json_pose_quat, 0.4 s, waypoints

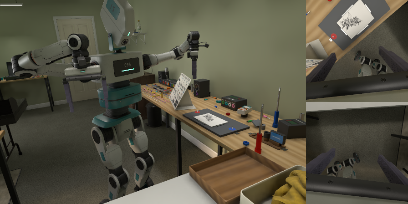R 369 -401 336, 0 0 -100, -57 -82 0, 128. L 371 400 337, 0 0 -100, 56 -83 0, 128. Base. Camera 1102 -766 576, -67 68 -29, 72 69 -7
{"right": {"position": [0.369, -0.401, 0.336], "rotation": [0.000, -0.955, 0.298, 0.000], "gripper": 0.128}, "left": {"position": [0.371, 0.400, 0.337], "rotation": [0.000, 0.956, 0.293, 0.001], "gripper": 0.128}, "base": [0.000, 0.000, 0.000]}

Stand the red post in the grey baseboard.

{"right": {"rotation": [0.000, -0.955, 0.298, 0.001]}, "base": [0.122, 0.000, 0.000]}
